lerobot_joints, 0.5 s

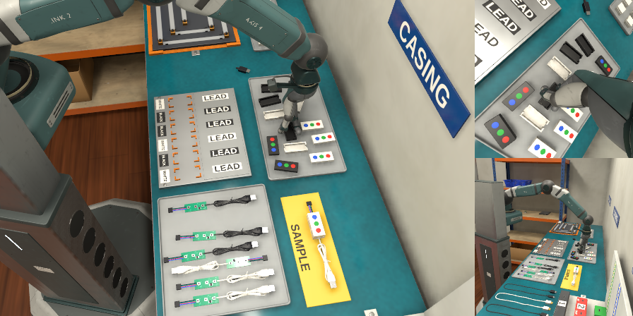R joints 71 69 62 49 -90, 229 -583 15, -57 -20 -80, 75 27 -60, 0, tips 46 60 111, 20 42 63, 5 44 116. Torso joints 682. Base. Camera -434 -565 846, 56 11 -82, 18 -98 -1
{"j1.pos": 70.6, "j2.pos": 68.6, "j3.pos": 62.4, "j4.pos": 49.2, "j5.pos": -90.1, "grip.pos": 0, "thumb_x.pos": 46.1, "thumb_y.pos": 60.1, "thumb_z.pos": 111.0, "index_x.pos": 20.3, "index_y.pos": 42.2, "index_z.pos": 63.3, "middle_x.pos": 5.0, "middle_y.pos": 43.6, "middle_z.pos": 116.2, "t1.pos": 681.6, "forward.pos": 0.0, "left.pos": 0.0, "turn_left.pos": 0.0}

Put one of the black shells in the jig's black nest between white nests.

{"j1.pos": 70.6, "j2.pos": 66.9, "j3.pos": 63.5, "j4.pos": 49.4, "j5.pos": -90.1, "grip.pos": 0, "thumb_x.pos": 41.9, "thumb_y.pos": 61.7, "thumb_z.pos": 111.0, "index_x.pos": 20.2, "index_y.pos": 42.0, "index_z.pos": 64.0, "middle_x.pos": 5.0, "middle_y.pos": 44.1, "middle_z.pos": 116.3, "t1.pos": 681.7, "forward.pos": 0.1, "left.pos": 0.0, "turn_left.pos": 0.0}
